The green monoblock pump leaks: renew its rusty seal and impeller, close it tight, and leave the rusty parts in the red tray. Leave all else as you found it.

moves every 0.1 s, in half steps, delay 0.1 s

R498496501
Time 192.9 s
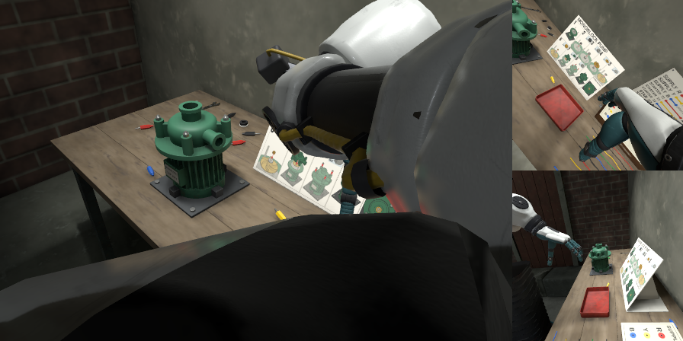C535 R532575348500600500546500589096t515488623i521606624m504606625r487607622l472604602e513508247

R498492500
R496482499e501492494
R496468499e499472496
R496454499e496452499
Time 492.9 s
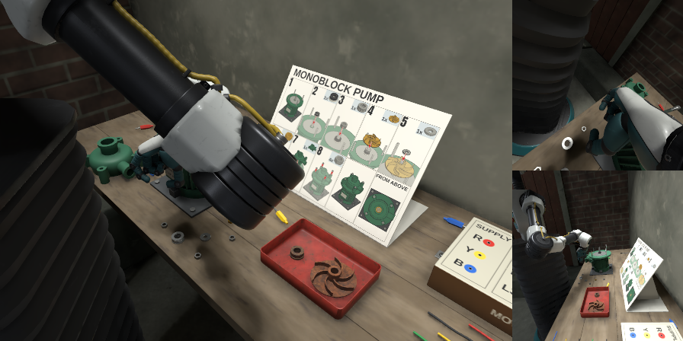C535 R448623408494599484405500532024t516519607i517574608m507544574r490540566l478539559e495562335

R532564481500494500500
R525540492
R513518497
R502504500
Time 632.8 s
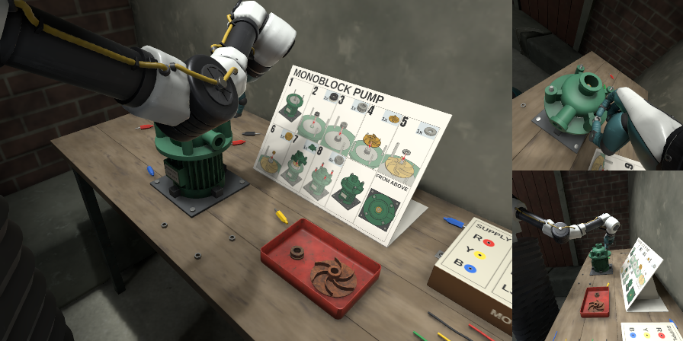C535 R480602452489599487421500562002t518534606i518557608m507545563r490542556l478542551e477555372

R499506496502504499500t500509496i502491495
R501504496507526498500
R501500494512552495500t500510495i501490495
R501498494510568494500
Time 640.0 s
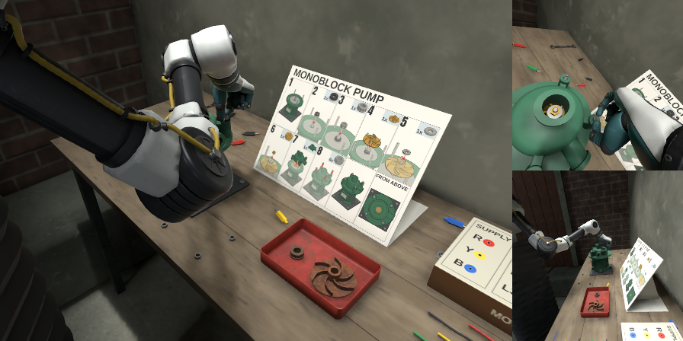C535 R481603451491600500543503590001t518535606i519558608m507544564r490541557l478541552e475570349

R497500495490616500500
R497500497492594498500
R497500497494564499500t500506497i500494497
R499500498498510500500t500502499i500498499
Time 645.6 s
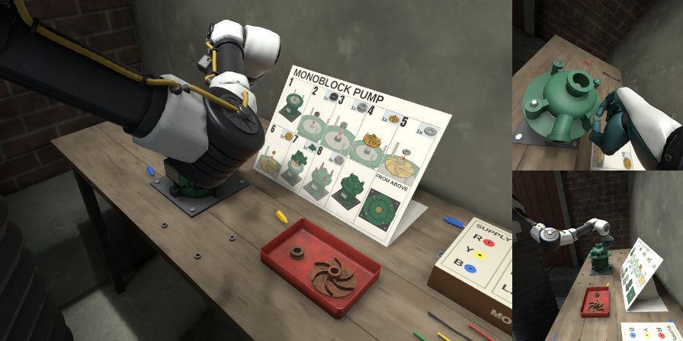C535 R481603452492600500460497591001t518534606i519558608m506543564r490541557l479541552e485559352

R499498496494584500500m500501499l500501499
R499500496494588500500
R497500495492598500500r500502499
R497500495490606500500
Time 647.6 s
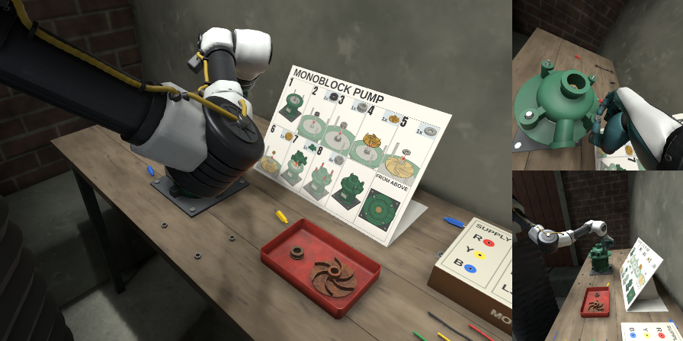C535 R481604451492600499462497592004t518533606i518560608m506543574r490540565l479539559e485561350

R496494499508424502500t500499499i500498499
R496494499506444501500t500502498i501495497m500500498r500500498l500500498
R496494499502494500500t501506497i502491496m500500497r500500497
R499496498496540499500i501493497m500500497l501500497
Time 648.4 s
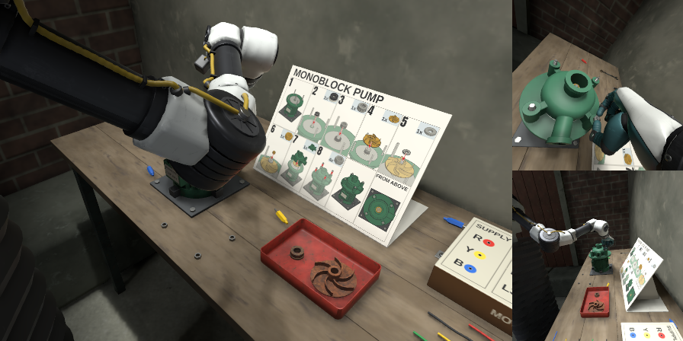C535 R481603451492600500464497593001t517535606i518559607m506543569r490540561l479540555e486560351

R499500496494586500500m500500497l500500498
R497500495492592500500i501491496m500500497r500501497l500500498
R497500497492602500500m500500497l500501498
R497500497492612500500m500501498
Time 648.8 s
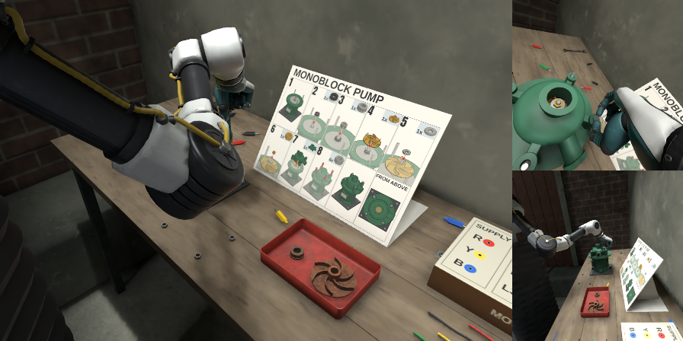C535 R481603451491600500528502596001t518535605i519558607m506543565r490541558l479540553e479568347

R497500495490616500500
R497500497490612500500m500501499r499501499l500501499
R497500497490592500500
R497500497494554499500t500505498i500495498r500501500
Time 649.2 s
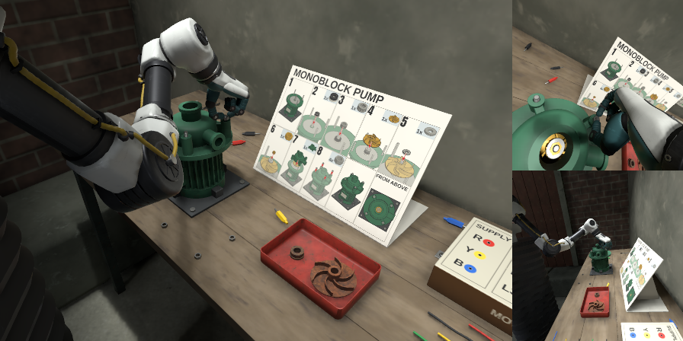C535 R481603451491600501588508547002t518534606i519558607m506544563r490542557l478541551e458577359

R499500498500500498500t500501500i500499500r501499501l500499501
R498500500504450499500t500498500i500502500m500500501
R500500500506412500500t500496500i500504500
R500498500508390500500t500495501i500505500
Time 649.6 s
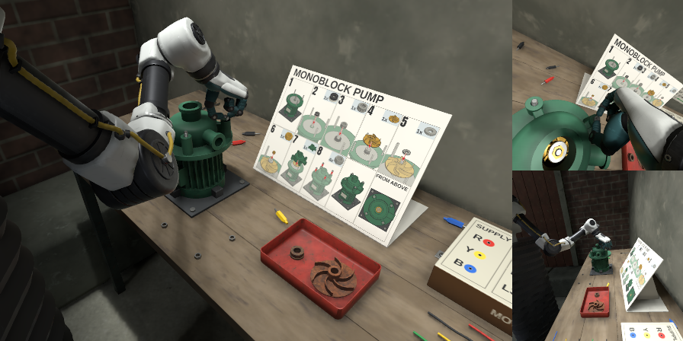C535 R481604451491600500583507556004t518533606i519559608m506545563r491541557l478541552e456577361

R498496500511384499500i500503500
R496494501512386501500t500499500i500502500m500499501r500500501l501500501
R496492501510400502500m500499505r499500503l501499504
R496492501510410500500i499501500m500500506r499500504
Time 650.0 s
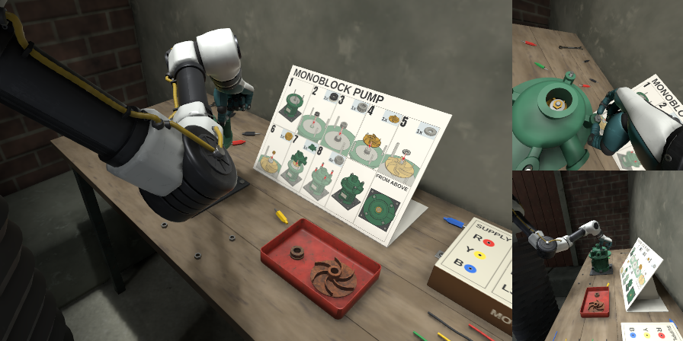C535 R481604451492600499516502599009t518529606i519563608m506544564r491541558l478540553e477570348

R498494501510414500500t500505500i500495500m500500509r500499507l500499506
R497494503508416502500i500495500
R497494503508418502500i500495500r500500504
R496494501508422502500t500502500i500501500
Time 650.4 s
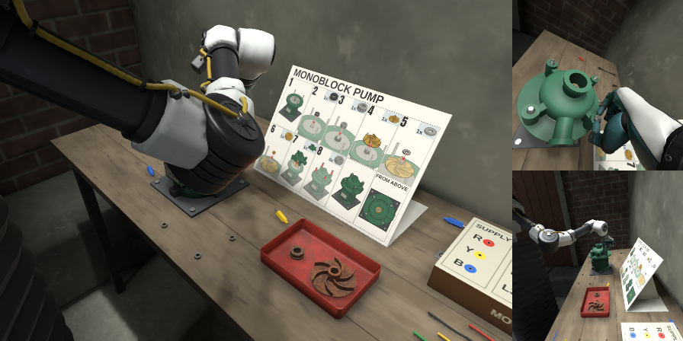C535 R481604451492600499456497590004t518533606i518560608m506543574r490540565l479539559e485560351

R496496499508430502500t500499499i501498499
R496496499504462501500t500502498i501494497m500500498r500500498l500500498
R498496500500514500500t500507496i501490495m500500497r500500497l501500497
R499496496496554499500t500506497i501493497m500500497r500500497
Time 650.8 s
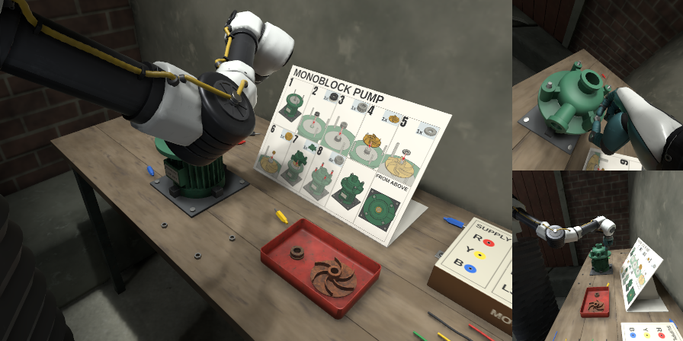C535 R481604452491600500427493568002t518533606i519558607m506544573r490540565l478539559e482557361

R501496494494572499500t500505498i501495498m500500497r500500497l501501497
R500496494494580500500t500506497i501494497m500500497r500500497
R499498496494582500500t501506497i502492496m500500497r500500497l500500498
R499498496494584500500t501506497i502492495m500500497r500500497l500500498
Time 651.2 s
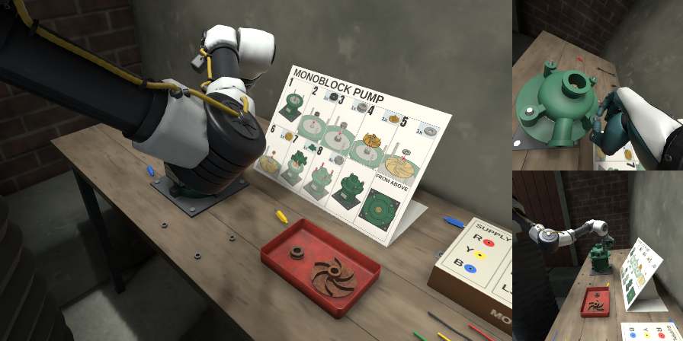C535 R481603451492600500471497596001t517535605i518559608m507544569r490540561l479540555e486560350

R497498495494586500500m500500497l500500498
R497500497492594500500t500508497i501490495m500500497r500501497l500501498
R497498497490608500500m500500497l500501498
R497498495490616500500
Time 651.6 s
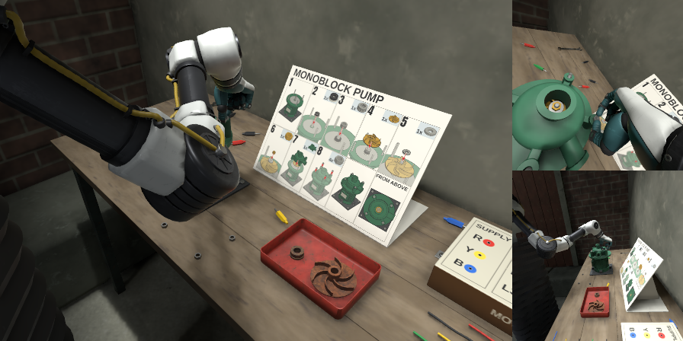C535 R481603451491600500535503594001t518534606i519558608m507544565r490541558l479540553e477569348

R497500495490618500500t501508496m500501498r499501499l500501499
R497500495490604500500
R497500497492580498500
R497498497494550499500r500502499
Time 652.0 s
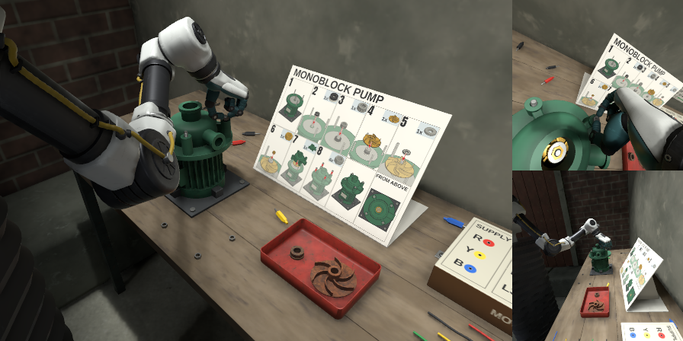C535 R481603450491600501591508542002t518534606i518558608m507545563r490542557l478542551e456577361

hold
hold
R498500500502476499500i502491495
R498500500504446499500t500504498i501496498
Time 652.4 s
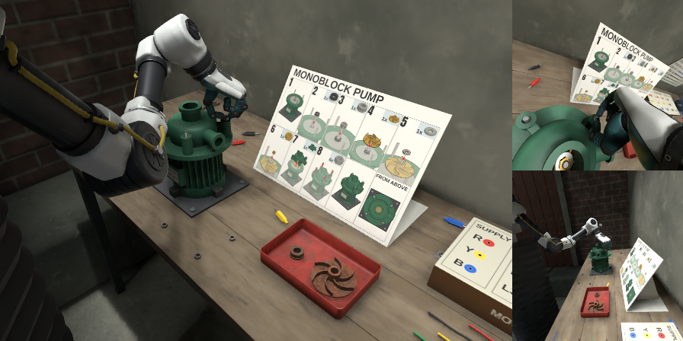C535 R481603450491600500595508530002t518534606i518558608m507545563r490543556l478542551e451576366

R500500500508416500500t500499500i500501500
R500500502510394500500t500497500i499503500
R500498502511384499500t500495500i499505500
R498496501511386499500
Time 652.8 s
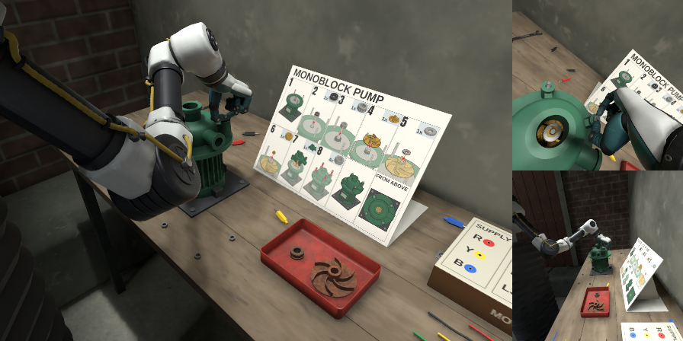C535 R481604451491600500558505581005t518532606i518560608m507545563r490543556l478542551e464576354

R496494501510398500500i500503500m500500501r500499501
R496494501510408502500t500500501i500502500m500499505r500498504l500500503
R496494501508412502500t499504501i500495500m500499511r500497510l501497508
R496494501508414500500t499505500i500495500
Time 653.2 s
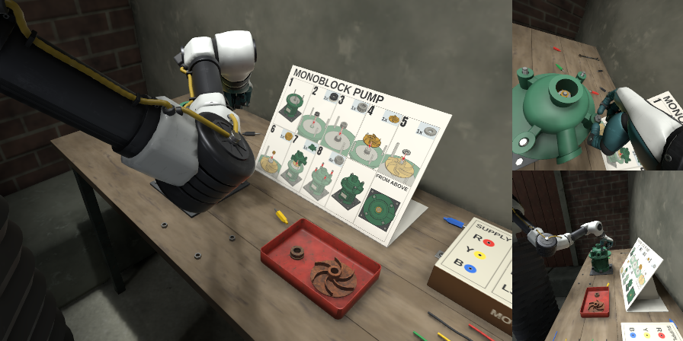C535 R481604451492600499489500599009t518529606i518564608m507544566r490541559l478541553e482565347

R498494501510416500500i500495500
R498494501508420500500t500503500i500500499l500500502
R496494499508428502500t501500500i500499499
R494494499506448501500t500501498i501495497m500500499r500500499l500501499
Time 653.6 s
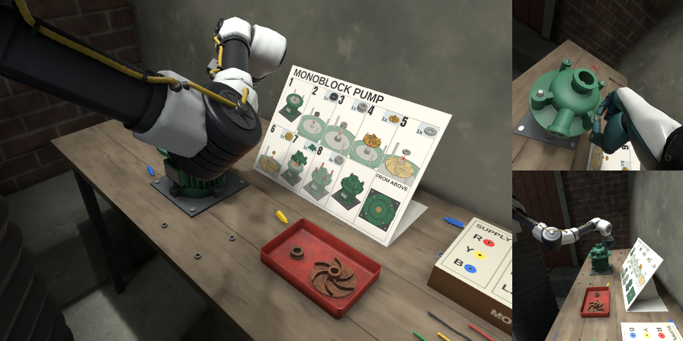C535 R481604451492600500435495576003t517534607i518561608m507544574r490540566l479539560e485559355

R498494500500498500500t501504497i502492497m500500497r500500497l501500497
R500496498496544501500t501507496i502491496l501500497
R501498496494570500500t500506497i501493497m500500497r500500497l501500497
R500498494494578500500t500507496m500500497r500500497
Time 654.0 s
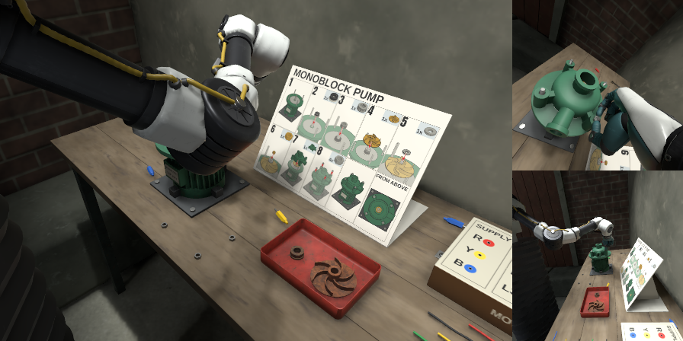C535 R481603452491600500441495581003t518533606i519558607m507544571r490540563l479539557e484558357

R499498496494582500500t500507496i501492496m500500497l500500498
R499498496494584500500m500500497r500500497l500500498
R497500495494584500500m500500497l500501498
R497500495492590500500m500500497r500501497l500501498
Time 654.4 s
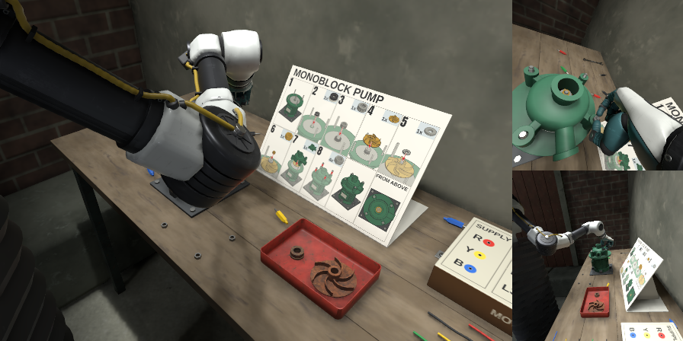C535 R481603451491600501497499600002t518534605i518559608m507544567r490540560l479539554e484563347

R497500495490602500500
R497500497490614500500m500501497r500501498l500501498
R497500497490618500500
R497500497490608500500
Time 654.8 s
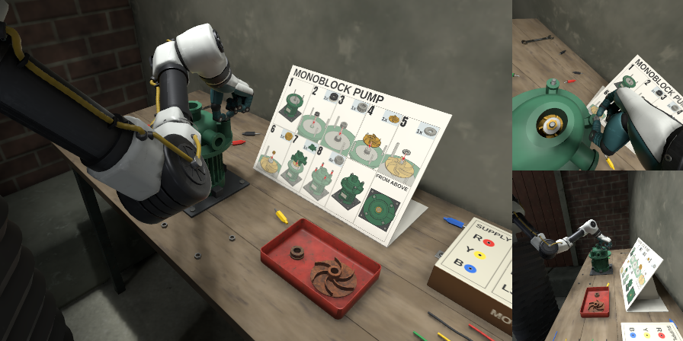C535 R481603451491600501566506575002t518534605i518558607m507544564r490541557l478541552e468574352

R497498497490586498500r500501499l500501499
R496498499494548499500t500503498i501496498
R498498500500494500500t500501500i500499500r500500501l500500501
R500500500504444499500t501498500i500502500r500499501l500499501
